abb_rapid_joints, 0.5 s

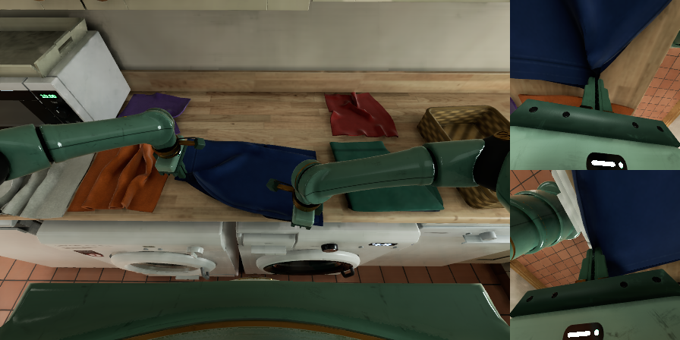R joints 69 32 -109 111 82 -82 33, 322 -121 936, 1 0 -100, 98 -19 1, 2. L joints 69 40 -95 87 95 -81 -21, 462 232 955, 2 0 -100, -100 9 -2, 3. Torso joints 494. Base. Head 0 56. Camera 97 0 1520, 56 0 -83, 0 -100 0
T_ROB_R: MoveAbsJ [69.2,32.1,-109.3,111.0,82.0,-82.4,32.7], vmax, fine, tool0;
T_ROB_R: g_MoveTo 2.4;
T_ROB_L: MoveAbsJ [68.6,40.1,-94.9,86.6,95.2,-81.4,-21.3], vmax, fine, tool0;
T_ROB_L: g_MoveTo 3.1;
Set_torso [494.5];
Set_base [0.0,0.0,0.0];
Set_head [0.1,56.1];

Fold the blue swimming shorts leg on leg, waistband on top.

T_ROB_R: MoveAbsJ [77.2,34.3,-108.2,119.4,83.3,-89.0,36.3], vmax, fine, tool0;
T_ROB_R: g_MoveTo 0.6;
T_ROB_L: MoveAbsJ [71.2,46.6,-92.9,96.6,87.1,-78.9,-16.1], vmax, fine, tool0;
T_ROB_L: g_MoveTo 0.3;
Set_base [0.2,0.0,0.0];
